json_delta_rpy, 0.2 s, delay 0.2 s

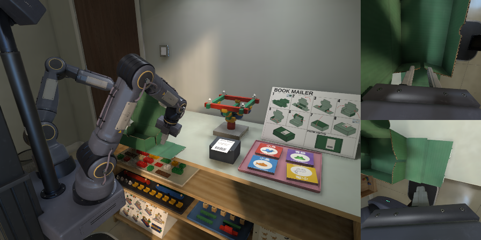R 413 -211 86, -2 39 -92, 22 -90 -39, 0. L 475 118 78, 2 -5 -100, -100 1 -2, 34. Base. Camera -320 -838 579, 76 54 -37, 56 -82 -4

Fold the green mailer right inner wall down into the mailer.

{"right": {"position": {"x": -1.5, "y": -3.4, "z": -3.8}, "rotation": {"roll": 0.3, "pitch": 0.6, "yaw": -2.2}}, "left": {"grip": 0.32}}
